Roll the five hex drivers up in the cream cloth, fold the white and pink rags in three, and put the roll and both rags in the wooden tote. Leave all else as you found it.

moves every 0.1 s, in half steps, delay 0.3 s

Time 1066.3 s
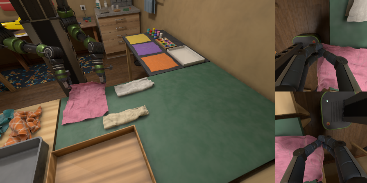C544 R377639405495599513469487594000t500495645i512500646m488505648e292564436 L433639417495599513516513402000t500500643i512495647m488502646e375562489

R494492504 L494494511
R496488499 L496490505
R499480491 L499484497
R501474485498500499500 L501480492499500497500
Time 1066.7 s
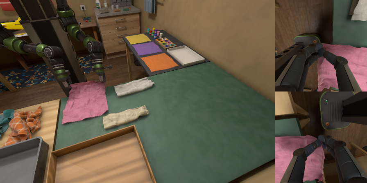C544 R376638406495599514469486594000t500495645i512500646m488505648e292564436 L432639419495599514516514402000t500500643i512495647m488502646e374562490

R504472482 L501478485
R505472480 L502480484
R504474476 L503480480
R506476472 L504482478
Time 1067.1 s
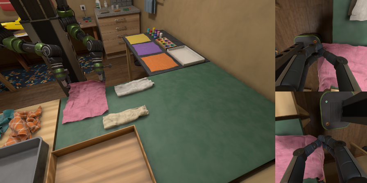C544 R376635405495599513469486594000t500495645i512500646m488505648e291564436 L432636419496599513516514402000t500500643i512495647m488502646e374562490

R506476470 L504482476
R508478471 L504484476
R509480469 L504486476
R508482467 L505488474
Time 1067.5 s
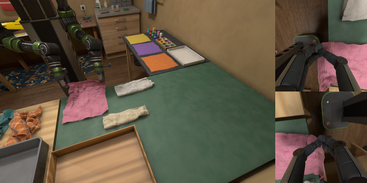C544 R377631401495599513469486594000t500495645i512500646m488505648e292564436 L433633415496599513516514402000t500500643i512495647m488502646e375562489

R506486464502500501500 L506490472502500501500
R508488460 L506492472
R508490460504500501500 L506492470504500501500
R510490459 L506494470
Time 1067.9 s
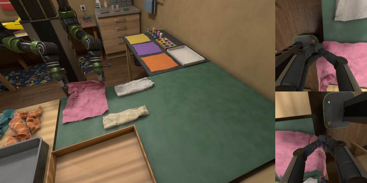C544 R379628395495599513469486594000t500495645i512500646m488505648e295564434 L434631411496599513516514402000t500500643i512495647m488502646e378563487

R510492459504500501500 L506496470504500501500
R510498461504500501500 L506498470506500502500
R510504461506500502500 L506502470506500502500
R508510460506500502500 L506506470506500502500
